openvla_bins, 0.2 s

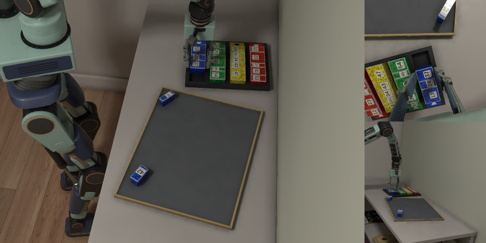R 52 -200 1733, -1 61 79, -100 -5 2, 54. Base. Camera 1288, 2 -62 -79

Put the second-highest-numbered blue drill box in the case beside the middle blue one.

128 126 126 128 128 128 118 128 128 128
